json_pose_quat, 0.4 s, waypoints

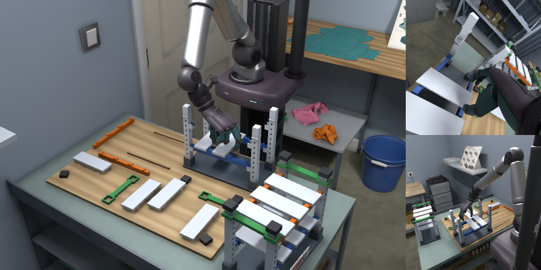R 459 152 151, 1 1 -100, -5 100 1, 60, tips 15 9 124, 24 85 125, 7 84 125, -10 40 66, -21 39 60. Base. Camera 1461 785 969, -68 -49 -55, -57 82 -2
{"arm": {"position": [0.459, 0.152, 0.151], "rotation": [0.003, -0.023, 1.000, 0.005], "gripper": 0.060, "thumb": [0.015, 0.009, 0.124], "index": [0.024, 0.085, 0.125], "middle": [0.007, 0.084, 0.125], "ring": [-0.010, 0.040, 0.066], "little": [-0.021, 0.039, 0.060]}, "base": [0.000, 0.000, 0.000]}

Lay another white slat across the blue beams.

{"arm": {"position": [0.612, 0.194, 0.102], "rotation": [0.000, -0.026, 1.000, 0.003]}}
